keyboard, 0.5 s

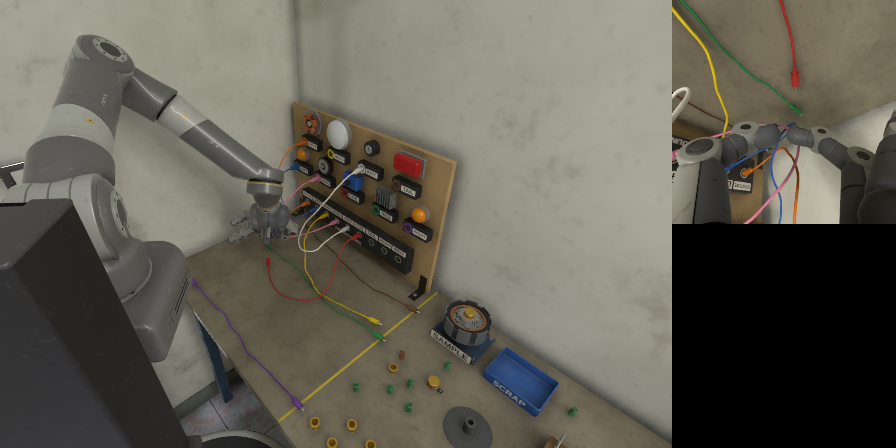R -195 683 907, -8 91 42, -100 -9 0, 6, tips 0 -16 158, 30 123 159, 0 13 160, -30 124 157. Base. Camera 798, 0 58 82, 100 0 0

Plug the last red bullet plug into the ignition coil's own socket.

> a13 f76 s1 q5
